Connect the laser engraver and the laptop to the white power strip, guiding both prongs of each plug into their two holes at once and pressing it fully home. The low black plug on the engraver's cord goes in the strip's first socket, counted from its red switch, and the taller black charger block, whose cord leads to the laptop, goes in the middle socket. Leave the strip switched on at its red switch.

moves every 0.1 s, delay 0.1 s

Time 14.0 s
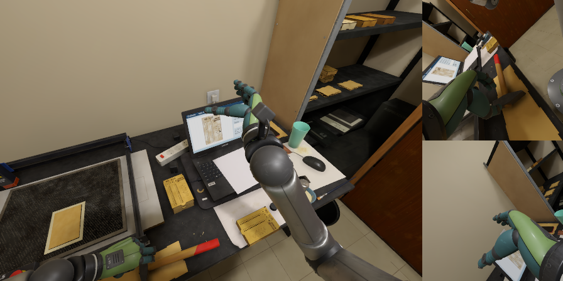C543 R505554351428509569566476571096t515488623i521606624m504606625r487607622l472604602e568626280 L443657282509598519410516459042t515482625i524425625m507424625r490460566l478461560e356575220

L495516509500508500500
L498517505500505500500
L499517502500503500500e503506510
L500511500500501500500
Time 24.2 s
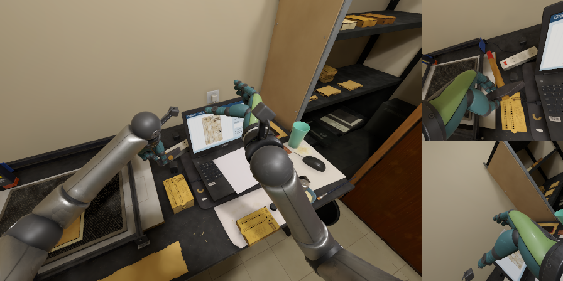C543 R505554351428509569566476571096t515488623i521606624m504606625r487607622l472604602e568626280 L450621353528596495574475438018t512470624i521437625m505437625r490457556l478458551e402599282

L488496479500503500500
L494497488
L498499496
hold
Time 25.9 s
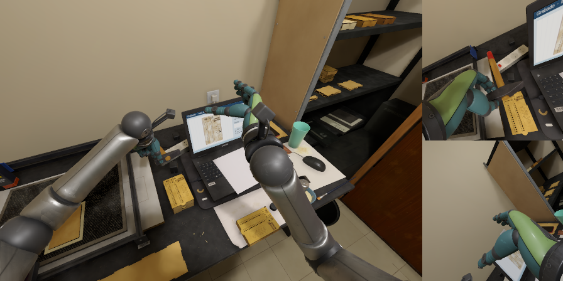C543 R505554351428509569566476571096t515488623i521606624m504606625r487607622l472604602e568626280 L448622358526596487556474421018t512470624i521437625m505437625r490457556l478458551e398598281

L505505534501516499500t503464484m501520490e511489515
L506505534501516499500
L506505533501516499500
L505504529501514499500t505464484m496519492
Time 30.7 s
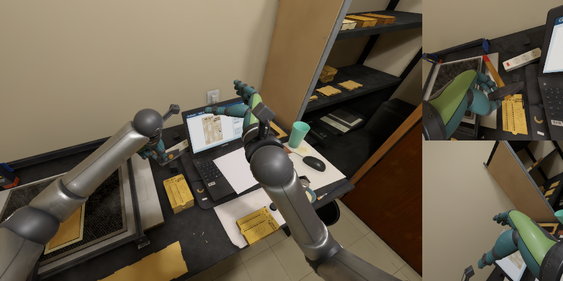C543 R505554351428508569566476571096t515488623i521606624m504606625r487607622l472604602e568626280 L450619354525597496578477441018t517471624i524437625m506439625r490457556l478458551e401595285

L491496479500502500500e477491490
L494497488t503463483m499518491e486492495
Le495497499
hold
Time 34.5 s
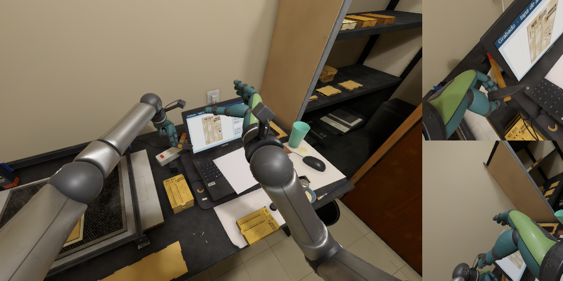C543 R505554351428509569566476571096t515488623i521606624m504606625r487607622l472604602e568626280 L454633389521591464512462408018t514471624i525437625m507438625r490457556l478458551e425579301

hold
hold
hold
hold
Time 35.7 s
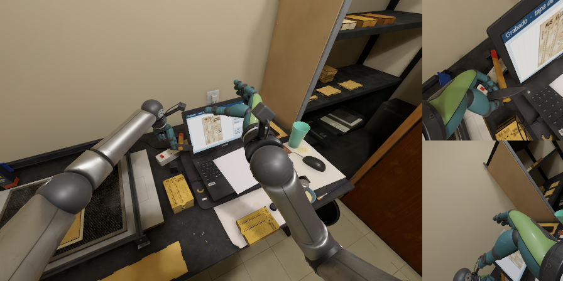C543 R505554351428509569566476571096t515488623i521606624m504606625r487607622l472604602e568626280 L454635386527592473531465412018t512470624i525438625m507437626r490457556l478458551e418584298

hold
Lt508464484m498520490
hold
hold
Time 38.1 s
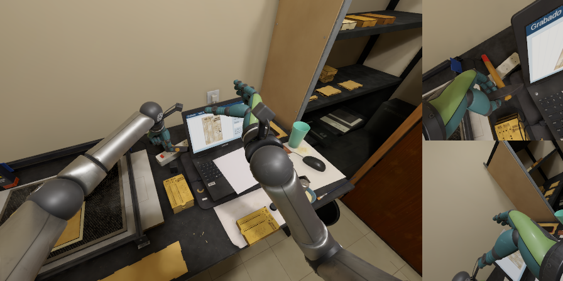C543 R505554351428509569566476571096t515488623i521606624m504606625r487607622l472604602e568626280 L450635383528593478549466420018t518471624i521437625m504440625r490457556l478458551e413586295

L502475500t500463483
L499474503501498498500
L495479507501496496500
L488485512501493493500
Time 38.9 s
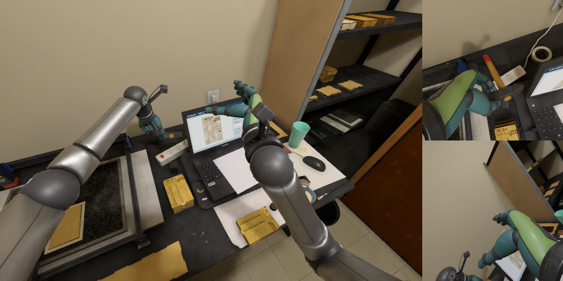C543 R505554351428509569566476571096t515488623i521606624m504606625r487607622l472604602e568626280 L443622391544588485555460427018t516471624i521437625m504439625r490457556l478458551e413581297

L481495518502490490500
L486495515502493492500t499463483m501516492
L489496511502495495500
L494498506501497498500
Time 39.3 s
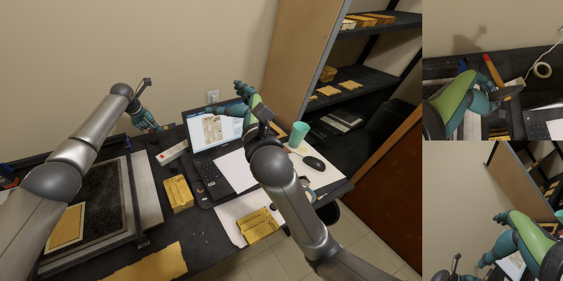C543 R505554351428509569566476571096t515488623i521606624m504606625r487607622l472604602e568626280 L436620399558582494558454433018t515471624i521437625m505439625r490457556l478458551e414577299

L498499502501498499500
hold
hold
hold
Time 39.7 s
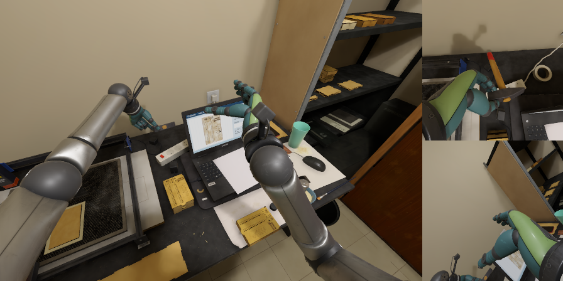C543 R505554351428509569566476571096t515488623i521606624m504606625r487607622l472604602e568626280 L435620400559581496559453434018t513471624i521437625m505438625r490457556l478458551e415576300

hold
hold
L498499501500498501500t501464484m500519491
L497500501498496502500
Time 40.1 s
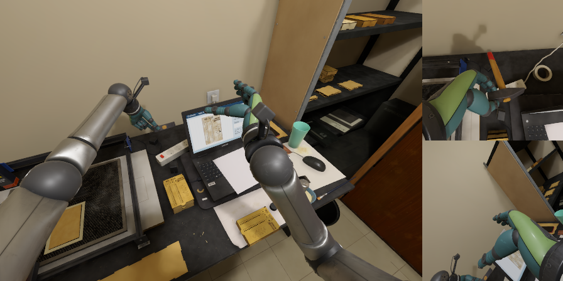C543 R505554351428509569566476571096t515488623i521606624m504606625r487607622l472604602e568626280 L435620400559581496560454435018t512471624i521437625m505437625r490457556l478458551e415576300

L498501501497494502500
L498502501498494502500
L498508501499495502500
L498513500499497502500
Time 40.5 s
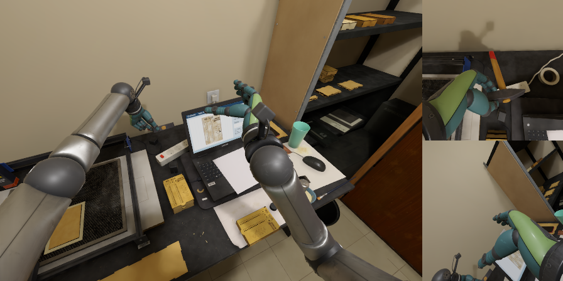C543 R505554351428509569566476571096t515488623i521606624m504606625r487607622l472604602e568626280 L434622400556583498566453442018t511471624i521438625m505437625r490457556l478458551e417575301

L500516500
L501514499
L504509496
L507502493e491507495
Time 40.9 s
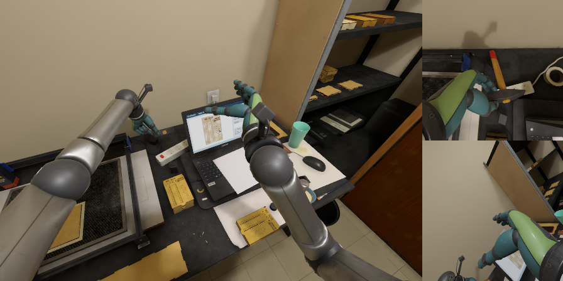C543 R505554351428509569566476571096t515488623i521606624m504606625r487607622l472604602e568626280 L434629400555583498568453443018t511471624i521438625m505437625r490457556l478458551e419576301

L509499491t504464484
L509499491
L509499491
L509499491
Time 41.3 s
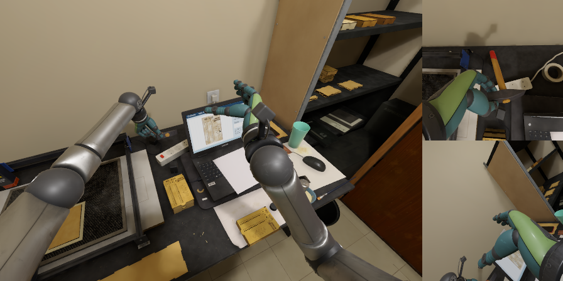C543 R505554351428509569566476571096t515488623i521606624m504606625r487607622l472604602e568626280 L438629396555584498568454443018t511471624i521438625m505437625r490457556l478458551e415580298

L509498491
L510499491500500499500
L509499491
L508499490t506464484
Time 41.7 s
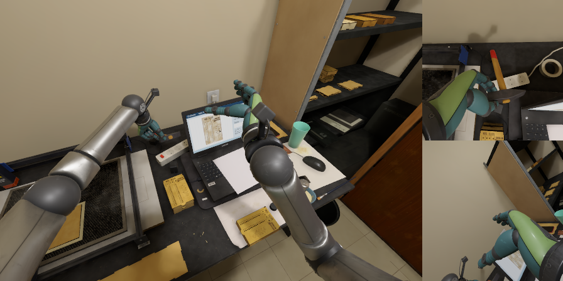C543 R505554351428509569566476571096t515488623i521606624m504606625r487607622l472604602e568626280 L442629392555583498568453443018t510471624i521438625m506437625r490457556l478458551e412584296

L509499490
L508497492
L502489499
L495481505500502500500
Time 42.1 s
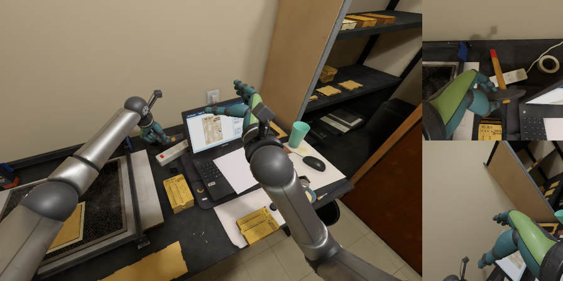C543 R505554351428509569566476571096t515488623i521606624m504606625r487607622l472604602e568626280 L446628389555583498568454443018t511471624i521438625m506437625r490457556l478458551e410587294

L493479507500505500500
L493482506500508500500
L494486505500508500500
L495488505500507500500
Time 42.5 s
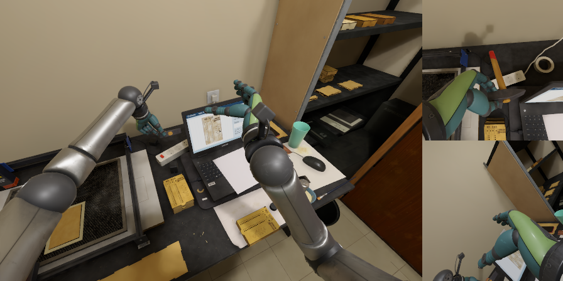C543 R505554351428509569566476571096t515488623i521606624m504606625r487607622l472604602e568626280 L443620391555583493563453438018t511471624i521438625m506437625r490457556l478458551e411582296

L498493503501505500500
L499497501
hold
hold
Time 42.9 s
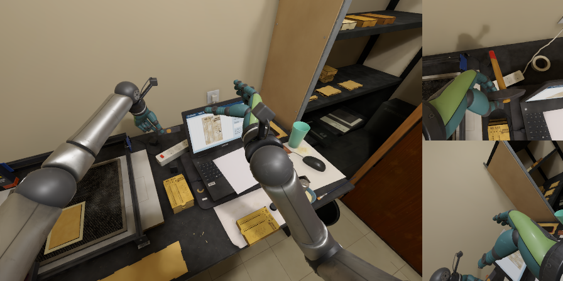C543 R505554351428509569566476571096t515488623i521606624m504606625r487607622l472604602e568626280 L442618392554583490559454434018t511471624i521438625m506437625r490457556l478458551e411579298

hold
hold
hold
L495500500500503501500
L490502500500506502500
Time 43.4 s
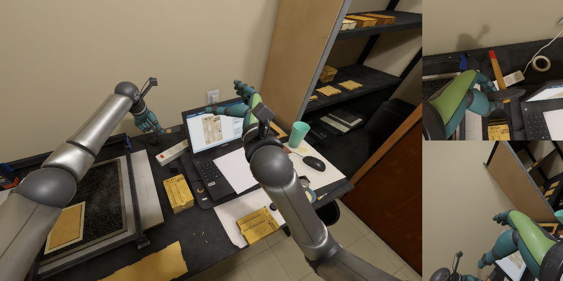C543 R505554351428509569566476571096t515488623i521606624m504606625r487607622l472604602e568626280 L442618392554584490559454434018t511471624i521438625m506437625r490457556l478458551e411579297

L485503500501509503500
L482503500501511504500t506464484i500520492
L479504500501513505500
L476505500501515505500i498519492
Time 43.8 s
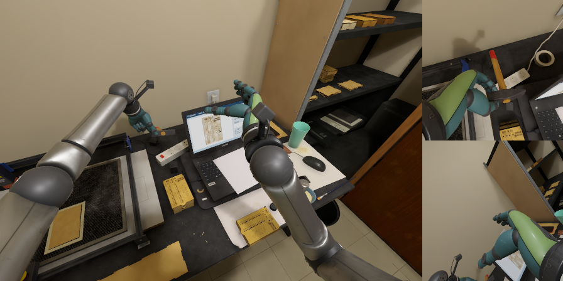C543 R505554351428509569566476571096t515488623i521606624m504606625r487607622l472604602e568626280 L435620392547586483551457426018t512471624i524438625m506437625r490457556l478458551e410578297

L475506499501515505500i496516493m499520490
L475506499501515506500
L475505500502516506500t507463484i497518493
L476505500502516506500
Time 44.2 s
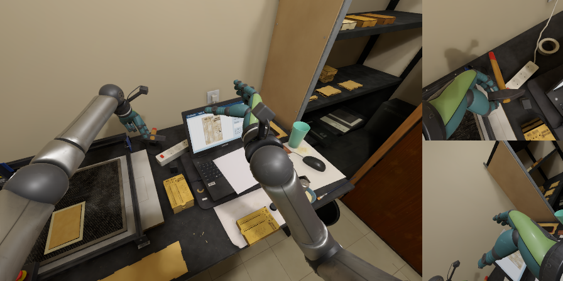C543 R505554351428509569566476571096t515488623i521606624m504606625r487607622l472604602e568626280 L423624391535590474536461415018t512471624i525438625m504437625r490457556l478458551e409576298

L478505500501514505500
L481505499501512504500
L485503499501510504500m501518491
L488502500501507503500
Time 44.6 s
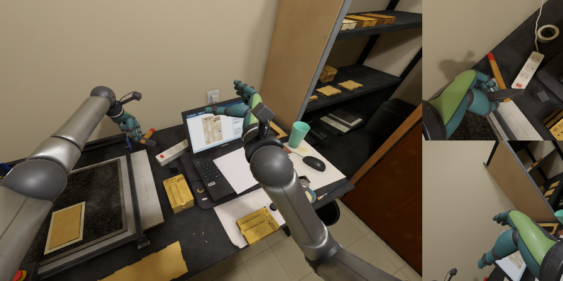C543 R505554351428509569566476571096t515488623i521606624m504606625r487607622l472604602e568626280 L414626390522592469520465409018t513471624i525438625m504438625r490457556l478458551e409573298

L494500500500504501500
hold
hold
hold
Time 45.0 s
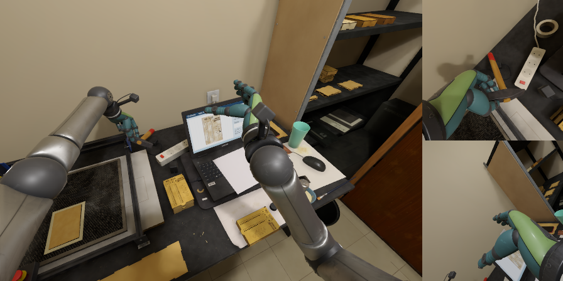C543 R505554351428509569566476571096t515488623i521606624m504606625r487607622l472604602e568626280 L411627390519593468516465408018t513471624i525438625m504438625r490457556l478458551e409572299

hold
Li495519492m501519491
hold
hold
L501502501501502499500i497521491
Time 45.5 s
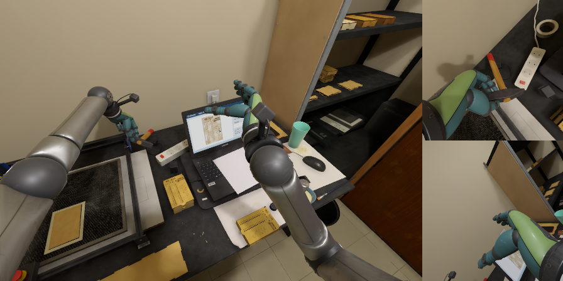C543 R505554351428509569566476571096t515488623i521606624m504606625r487607622l472604602e568626280 L411627390519593468516465408018t514471624i523437625m505438625r490457556l478458551e409572299

L501505500502503499500
L501508500502503499500
L500509500502502499500
L501510500501501499500
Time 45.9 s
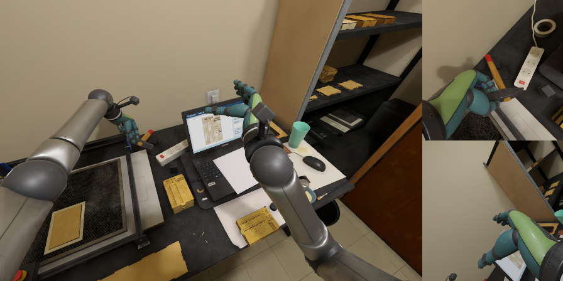C543 R505554351428509569566476571096t515488623i521606624m504606625r487607622l472604602e568626280 L412629390519593469513466407018t514471624i522437625m505438625r490457556l478458551e409574298

L500510499
L500506496
L501501492e485507491
L501498490t503463483m500518491
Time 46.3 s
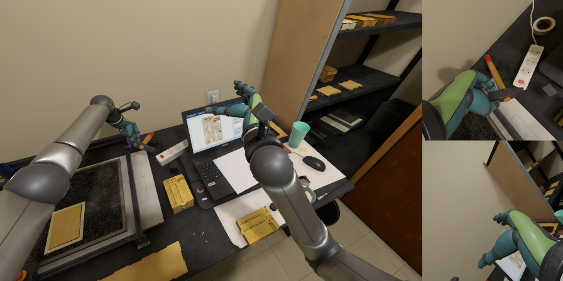C543 R505554351428509569566476571096t515488623i521606624m504606625r487607622l472604602e568626280 L412634390519593469512467406018t515471624i522437625m505438625r490457556l478458551e408577297

L501499489
L501499490
L501499490
L501499490
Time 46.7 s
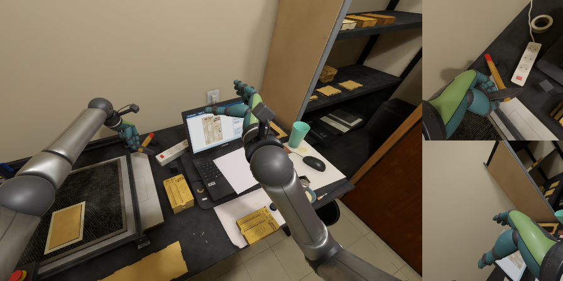C543 R505554351428509569566476571096t515488623i521606624m504606625r487607622l472604602e568626280 L412634385519593470512467406018t514471624i522437625m506438625r490457556l478458551e401580292

L501499490
L501499490
L501497491
L499490497
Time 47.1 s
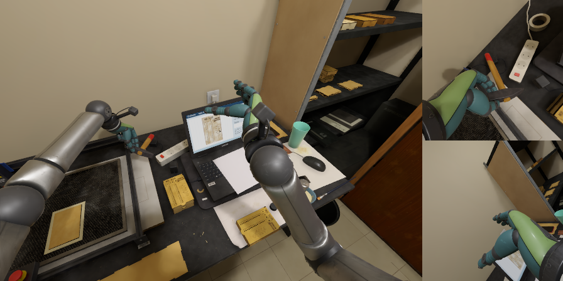C543 R505554351428509569566476571096t515488623i521606624m504606625r487607622l472604602e568626280 L413633381519593470512467406018t514471624i522437625m506438625r490457556l478458551e396583288

L498481503
L495477500
L493478494499501499500
L491480492
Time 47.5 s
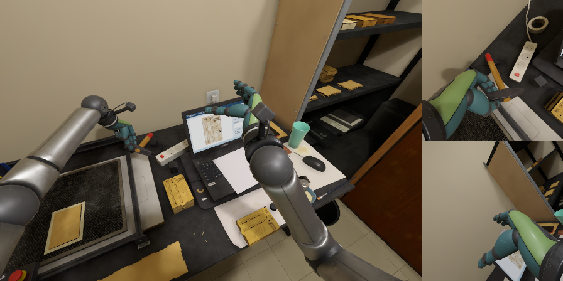C543 R505554351428509569566476571096t515488623i521606624m504606625r487607622l472604602e568626280 L412628380519593470512467406018t514471624i522437625m506438625r490457556l478458551e395581288

L493482494
L495489496
hold
hold
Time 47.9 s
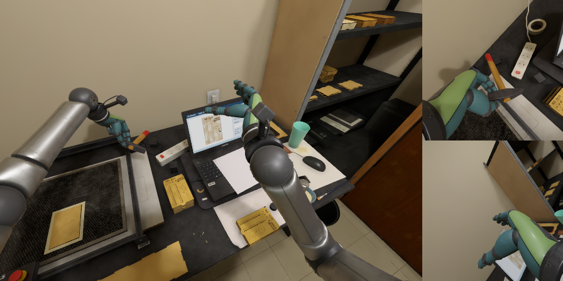C543 R505554351428509569566476571096t515488623i521606624m504606625r487607622l472604602e568626280 L409620377519593469511466407018t514471624i522437625m506438625r490457556l478458551e391579286

L501499500
hold
L500499500501500500500
hold
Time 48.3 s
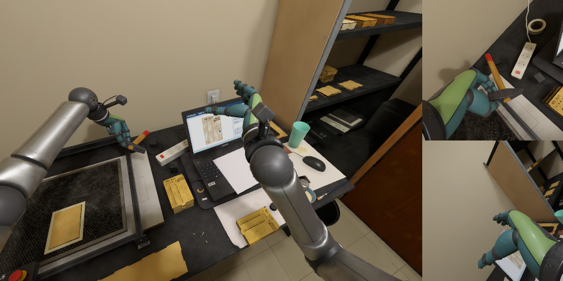C543 R505554351428509569566476571096t515488623i521606624m504606625r487607622l472604602e568626280 L409620377519593469511466407018t514471624i522437625m506438625r490457556l478458551e391579286

hold
hold
L505502507499500501500
L511505515498500502500
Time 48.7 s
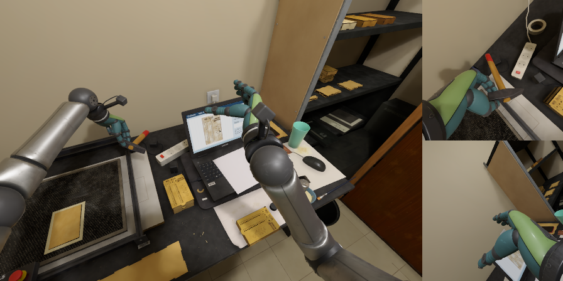C543 R505554351428509569566476571096t515488623i521606624m504606625r487607622l472604602e568626280 L409621377519593469511467406018t514471624i522437625m506438625r490457556l478458551e391580286

L515506519498501502500
L513506518499501502500
L511505515499501502500
L510504513499501502500
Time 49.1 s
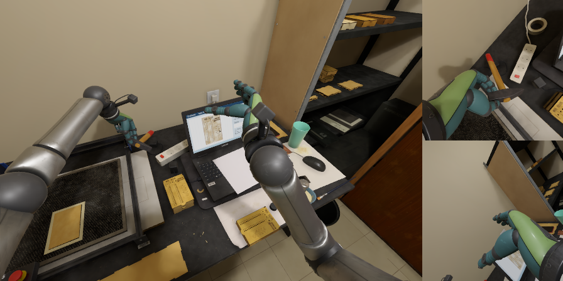C543 R505554351428509569566476571096t515488623i521606624m504606625r487607622l472604602e568626280 L414624384516593466511464407018t513471624i522437625m506438625r490457556l478458551e401576294

L506502508
hold
Lt503463483i499520492
hold
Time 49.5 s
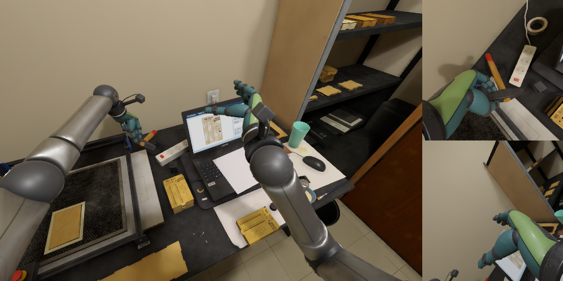C543 R505554351428509569566476571096t515488623i521606624m504606625r487607622l472604602e568626280 L416625388514592465511463408018t514471624i522437625m506438625r490457556l478458551e407574298

hold
Li497518493
hold
hold
